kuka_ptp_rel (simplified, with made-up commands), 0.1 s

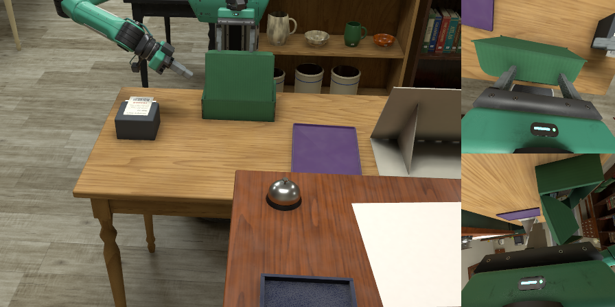R joints 82 42 -86 96 -53 51 -57, 602 -44 169, -7 82 -57, -100 -8 0, 0. L joints 115 32 -104 122 93 -80 93, 495 87 221, 26 2 -97, 9 -100 0, 90. Torso joints 563. Base. Camera 2074 331 954, -80 -13 -58, -16 99 0

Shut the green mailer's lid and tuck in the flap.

R: PTP_REL {A1 0.07, A2 -1.63, A3 -0.88, A4 0.40, A5 -1.18, A6 -1.84, A7 1.61}
R: GRIP(0.5)
L: PTP_REL {A1 -0.01, A2 -0.17, A3 -0.40, A4 -0.02, A5 -0.20, A6 0.36, A7 0.14}
L: GRIP(89.7)
